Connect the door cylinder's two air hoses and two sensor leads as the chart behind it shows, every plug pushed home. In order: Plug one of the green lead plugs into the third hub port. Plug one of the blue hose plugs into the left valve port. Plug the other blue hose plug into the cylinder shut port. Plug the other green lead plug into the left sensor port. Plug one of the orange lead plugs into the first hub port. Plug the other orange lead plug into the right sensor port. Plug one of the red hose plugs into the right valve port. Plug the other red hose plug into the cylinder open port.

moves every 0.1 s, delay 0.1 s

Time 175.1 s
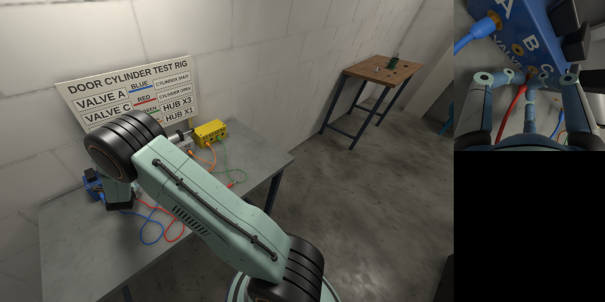C543 R388664374455559567557462573008t500484634i504502627m488509633e459553312

R500501500m496502500
Rt500498500i506503503m498500500
Rt500500499i506504504
R501500500501500500500t500501499i505504505m500499500
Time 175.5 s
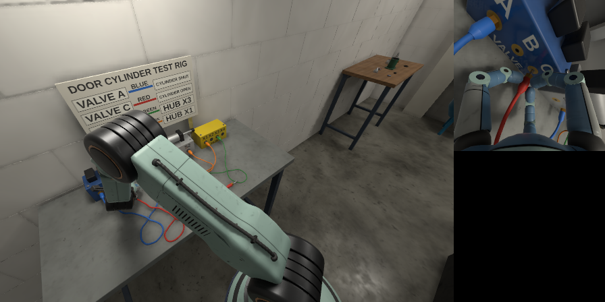C543 R388664374455559567557462573018t500480634i510505628m484510633e459554312

R503501498504499502500i504503503
R504502494507497505500i503502502
R507503491511495507500t500501500
R509503489514494508500
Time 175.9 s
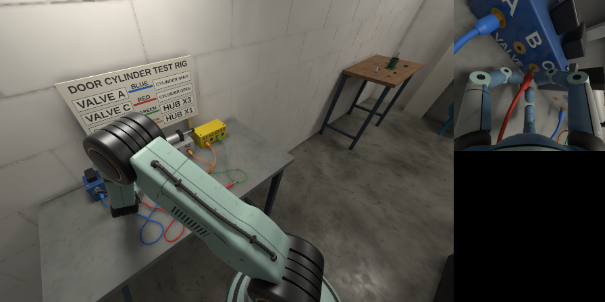C543 R389664373450552570557459571021t500481633i515509632m484510633e458555312

R507502490513495508500
R504502493509497506500t500505500i496498501m504497500
R502501497
Rt500505500i496498500m504497500
